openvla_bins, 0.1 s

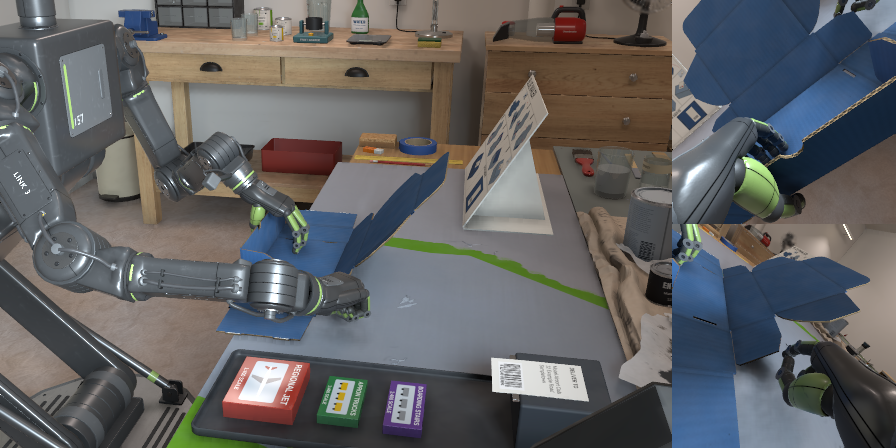R 15 165 1158, 24 75 61, 63 -60 49, 0, tips 33 78 95, 29 109 121, 5 41 64, -10 37 59, -22 38 55. L -117 46 1431, 8 93 36, -98 1 20, 57, tips 15 -13 125, 21 -84 125, 3 -85 124, -12 -77 121, -28 -79 109. Base. Camera 1324, 0 -92 -38

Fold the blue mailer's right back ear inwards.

119 128 128 131 116 127 0 128 128 128 128 128 128 128 128 128 128 128 128 128 128 128 128 128 128 128 128 128 142 128 128 128 128 128 128 128 128 128 128 128 128 128 128 128 128 128 128
